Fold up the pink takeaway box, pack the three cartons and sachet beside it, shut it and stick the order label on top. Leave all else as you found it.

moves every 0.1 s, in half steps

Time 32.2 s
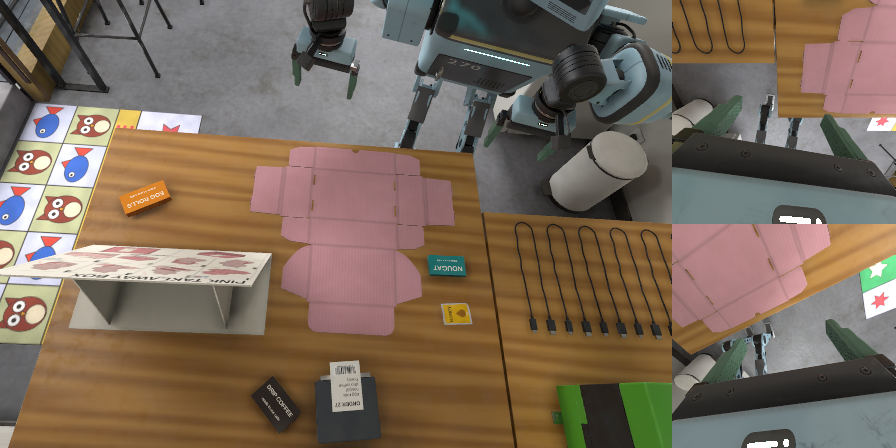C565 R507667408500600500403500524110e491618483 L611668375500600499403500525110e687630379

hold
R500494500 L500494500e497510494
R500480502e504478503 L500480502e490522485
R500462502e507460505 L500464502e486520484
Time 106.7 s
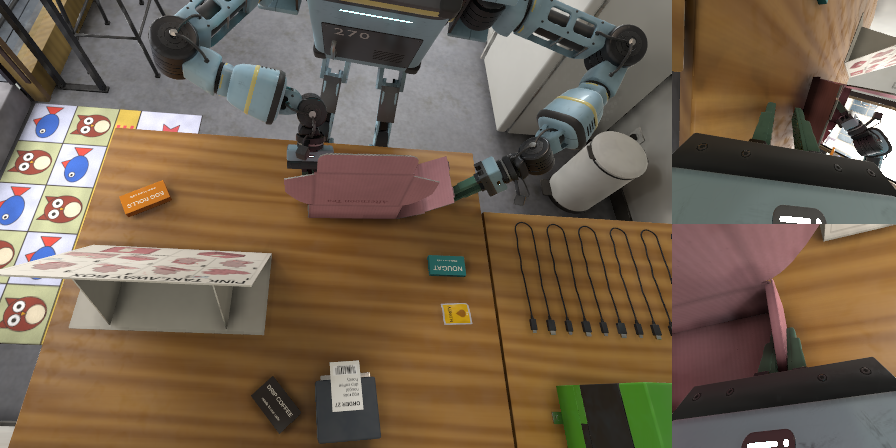C565 R500719366502579439400500497009e428653416 L592717372421558480441419498025e680655439

L474494496500502500511
L450488495500502500526
L446482495e488500468
L452478495500500500524e490496472
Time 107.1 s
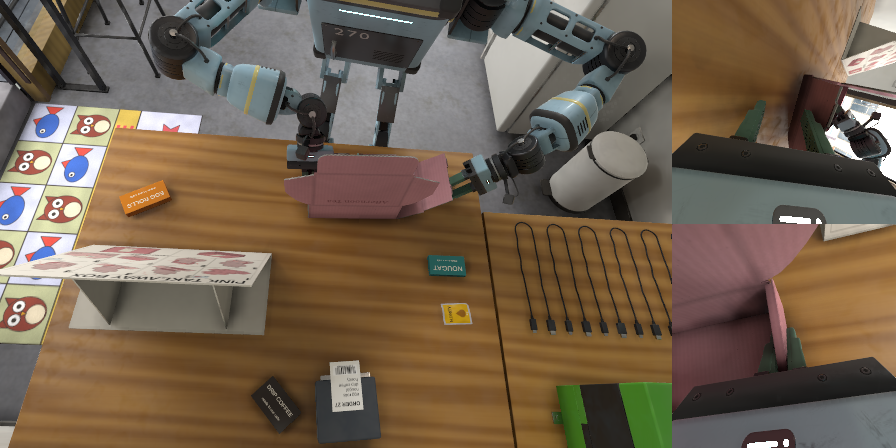C565 R500719366502579439400500497009e428653416 L583714371421558480441420499058e678656435

L452474497e488498472
L446476499500500500506e486496468
L440482498
L434486497
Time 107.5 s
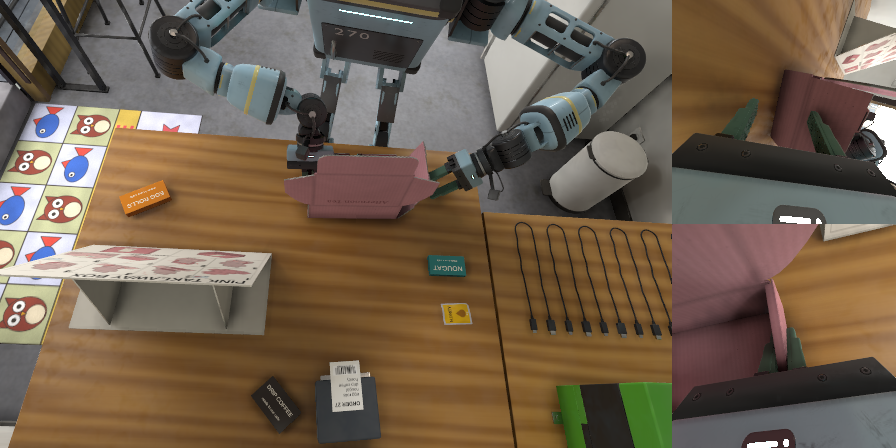C565 R500719366502579439400500497009e428653416 L571709371421558480441420499070e675655427

L430488496
L430490496
L430488496
L434488499500500498503e459490446
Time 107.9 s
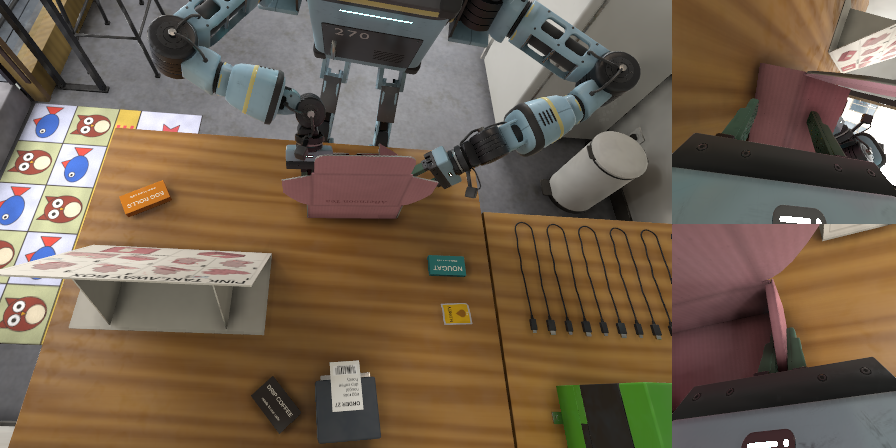C565 R500719366502579439400501497009e427654416 L556706370422559480440420499070e667655416

L449496501501500480500
L474508500499496460500
L488516498495492451497
L490518499491492448493
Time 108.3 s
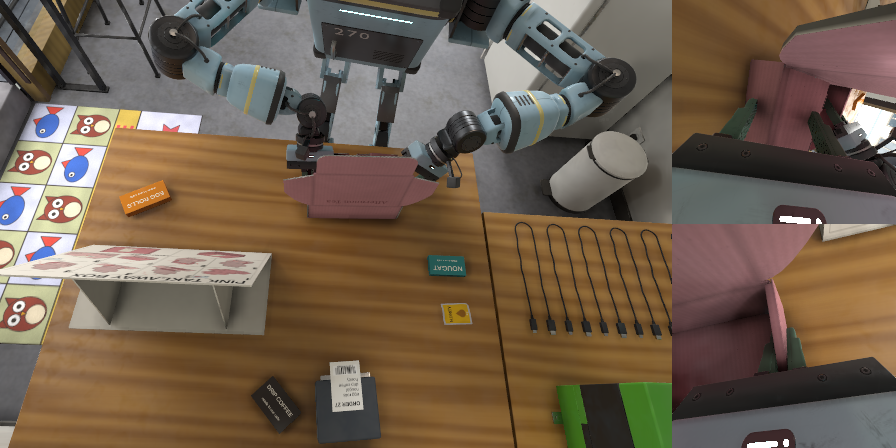C565 R500719366501579439400500497009e428653416 L550708370442578475420440498067e657650404

L494522497487490448500e429476442
L494528497485490449488e421478443
L500536498482492451500e416486448
L502540500482494455490e417492454
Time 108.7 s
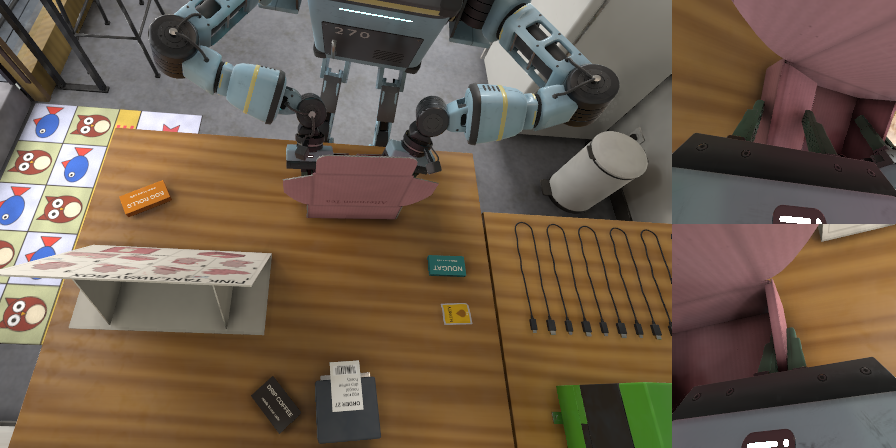C565 R500719366501579439400500497009e428653416 L551713370477589461403474498050e640645392

L508538499485496464483
L510536499489498474490
L512530500497500477490
L516522500501500476463
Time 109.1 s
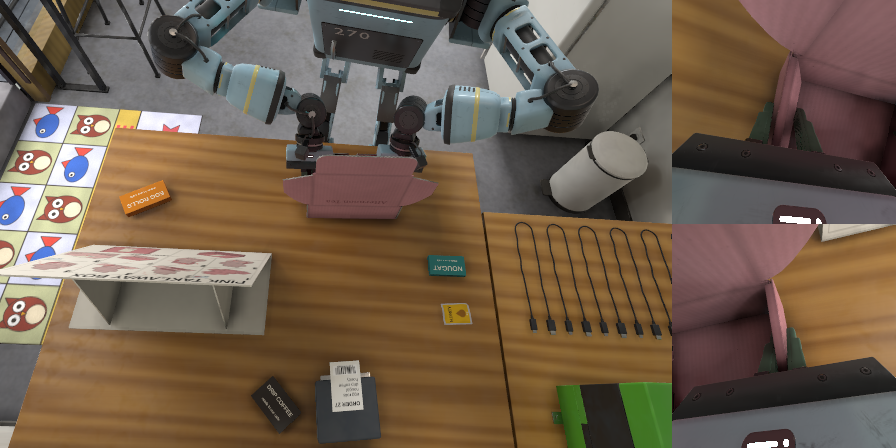C565 R500719366501579439400500497009e427653416 L553717370497589454400496497027e628644387

L514510500
L516506500503500494500
R504508499496498499500 L516504500
L512502500
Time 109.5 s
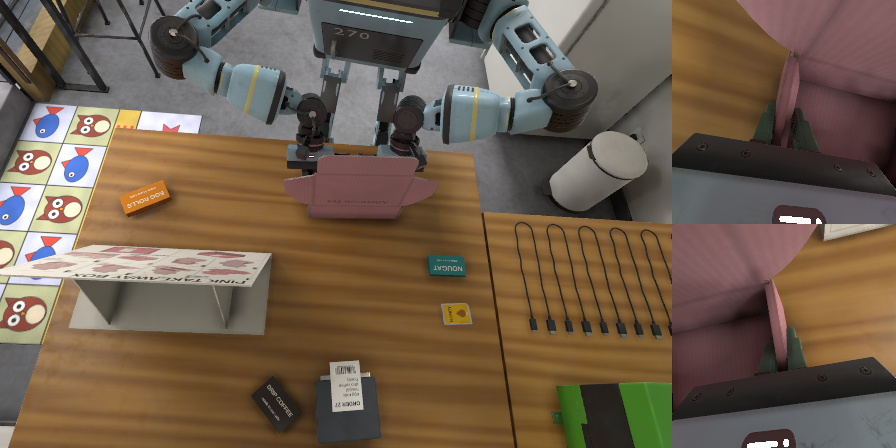C565 R500719366502579439400500497009e428653416 L554717370499589454400497497023e628644387

L510500499
L508500499
hold
hold
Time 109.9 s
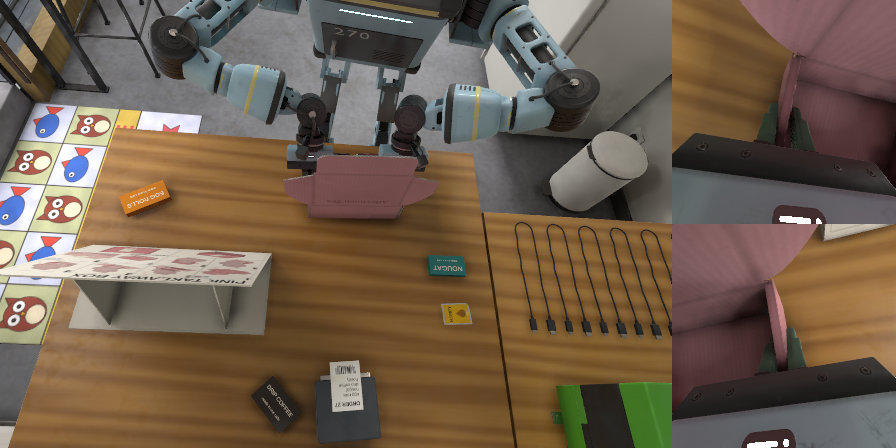C565 R500719366502579439400500497009e428653416 L555717370499589454400498497017e628643387

hold
hold
hold
hold
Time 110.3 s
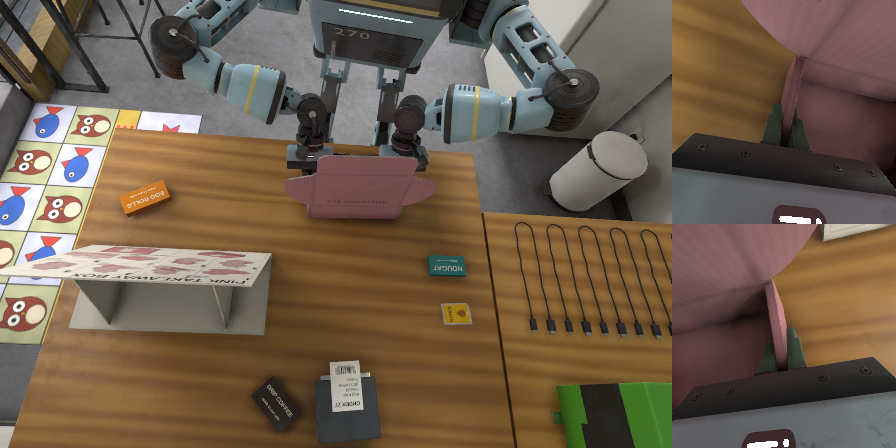C565 R500719366502579439400500497009e428653416 L556717370501589454400500497009e628643387

hold
L498498500
L498494500
hold
L496496499
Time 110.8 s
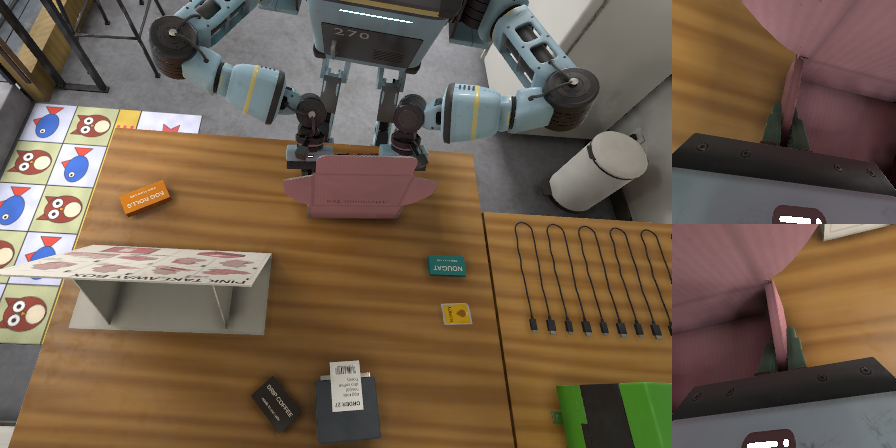C565 R500719366502579439400501497009e427654416 L556716370502589454400500497009e628643387

hold
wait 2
L498504498494502501506
L499510496486502500500
L499514496480500499500
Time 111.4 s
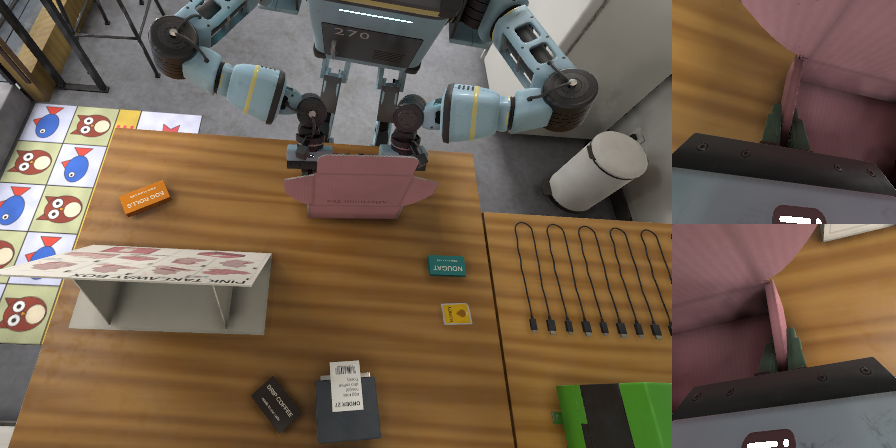C565 R500719366502579439400500497009e428653416 L556717370501587450400500497010e627643387

L500518498480500499506
L500526500482502500500
L500528500484502500500
L500526502490502499500e482516496
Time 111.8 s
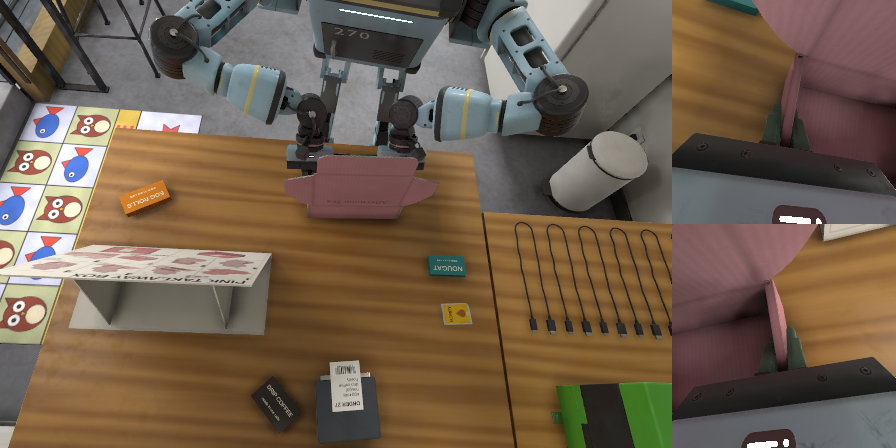C565 R500719366502579439400500497009e428653416 L556718369502579438400500497010e625646386

L499526504e490512497
Le494514497
hold
hold
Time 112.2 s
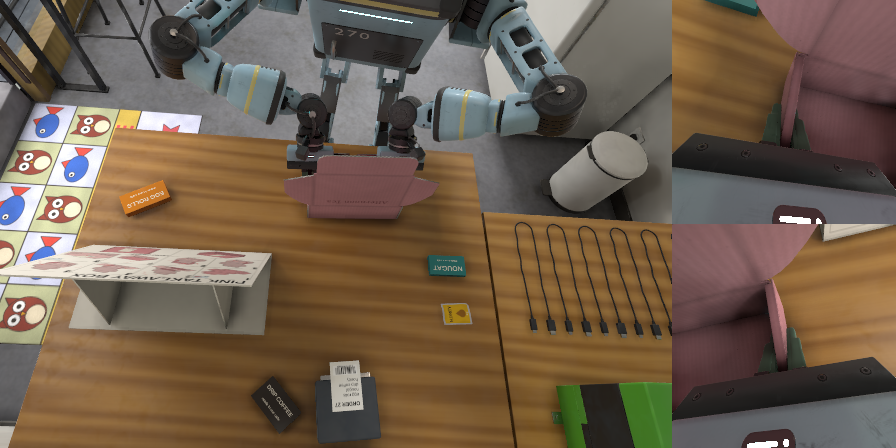C565 R500719366502579439400500497009e428654416 L556718369502578438400500497010e624646386

hold
L499534504
L499540504
L500542502
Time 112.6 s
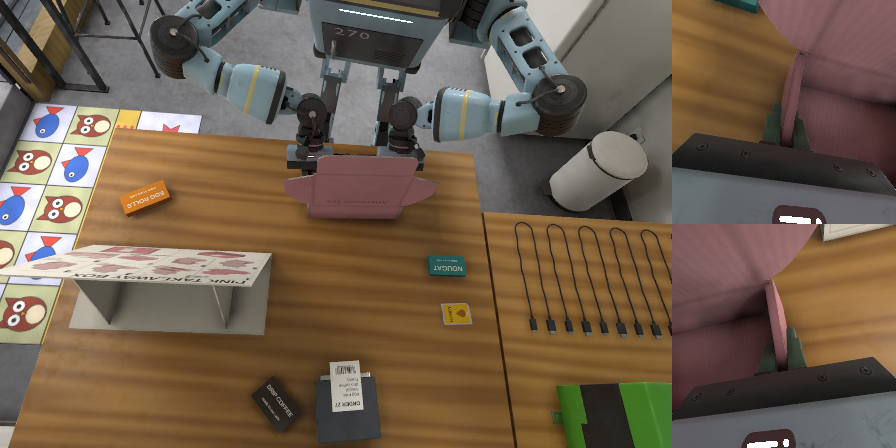C565 R500719366502579439400500497009e428654416 L556719369502579439400500497010e624646386

L500540502494502499510
L502538502492502499503
hold
hold
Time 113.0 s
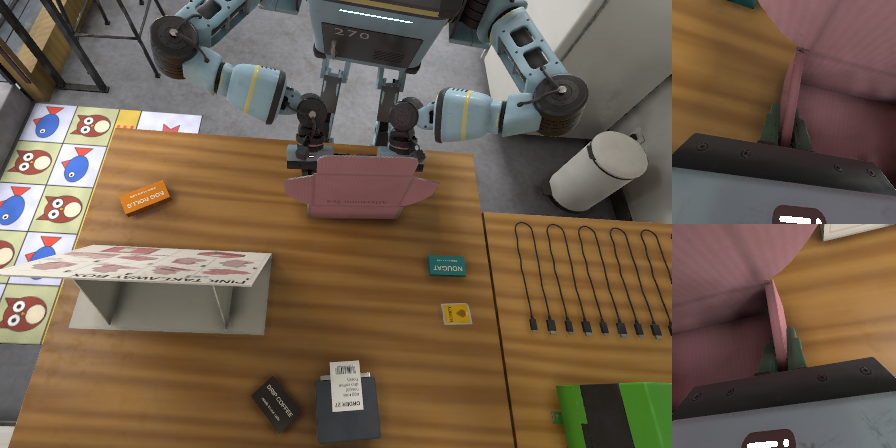C565 R500719366502579439400500497009e428654416 L555720369500581441400499498013e625646386

hold
hold
R500516498496498499506 L504516499
R500526498e502512500 L504500499488498496503
R500536498e502518500 L502490498
